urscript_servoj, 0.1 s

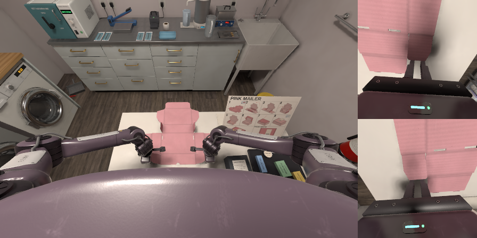R joints 40 40 -91 93 -59 -43 43, 310 -174 48, 1 -10 -100, 100 1 0, 16. L joints 38 42 -89 94 -58 -43 43, 306 186 47, 0 10 -99, -100 -1 0, 16. Torso joints 945. Base. Head 0 60. Camera 120 0 839, 50 0 -87, 0 -100 0
servoj([0.6939, 0.6959, -1.5796, 1.6316, -1.0214, -0.7449, 0.7519]) # right
rq_move(218) # right
servoj([0.6699, 0.7276, -1.5554, 1.6423, -1.0197, -0.7494, 0.7489]) # left
rq_move(218) # left
set_torso([0.945])
set_base([0.000, 0.000, 0.0000])
set_head([0.0014, 1.0464])

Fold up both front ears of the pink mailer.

servoj([0.6947, 0.7298, -1.5527, 1.7025, -0.9936, -0.6931, 0.7435]) # right
servoj([0.6890, 0.7641, -1.5518, 1.7158, -0.9815, -0.6833, 0.7462]) # left
set_base([0.000, 0.000, 0.0001])
